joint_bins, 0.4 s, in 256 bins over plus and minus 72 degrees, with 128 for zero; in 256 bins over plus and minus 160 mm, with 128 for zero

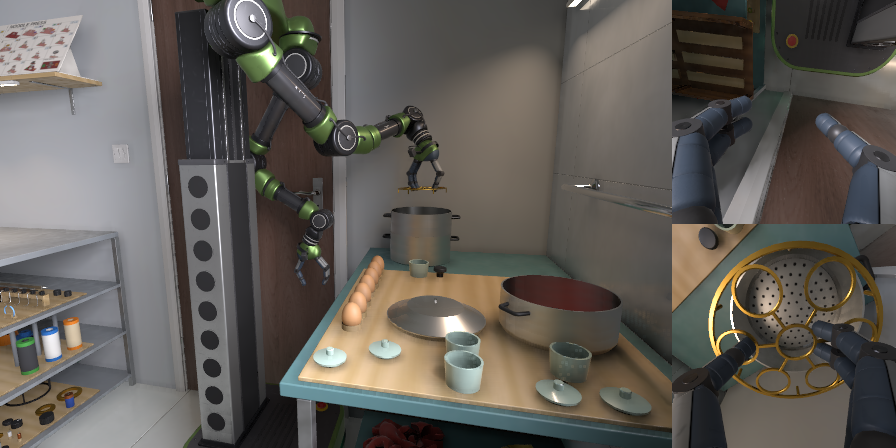R joints -55 45 63 -41 -102 -104, 500 256 1060, -1 -1 -100, -85 53 0, 55, tips 0 -36 145, 12 35 147, -12 36 147. L joints -2 -40 101 1 -92 2, 108 221 711, 15 0 -99, -99 0 -15, 64, tips 0 41 145, 12 -40 146, -12 -40 146. Torso joints 714. Base. Camera 506 -1052 1163, -23 96 -18, 97 23 -1

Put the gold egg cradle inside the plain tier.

127 129 123 128 131 130 81 128 128 128 128 128 128 128 128 128 128 128 128 128 128 128 130 128 128 128 128 128 128 128 128 128 128 128 128 128
